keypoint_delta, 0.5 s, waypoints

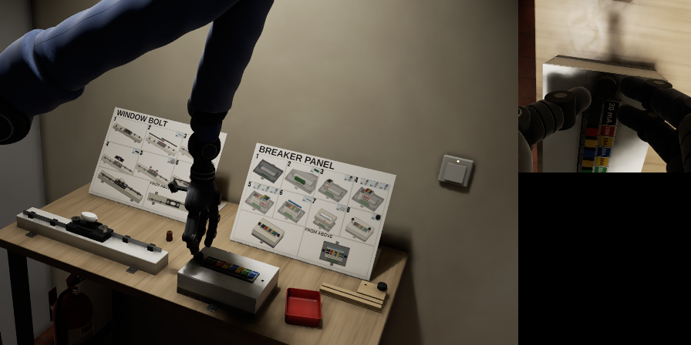R -85 715 1172, 0 100 1, 32 -1 95, 25, tips 0 -25 176, 15 23 178, -15 23 178. Base. Camera 829, 4 40 92, 100 -9 0

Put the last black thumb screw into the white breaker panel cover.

R689501496512499492492500506t500500501i500501500m500500500 B500500500
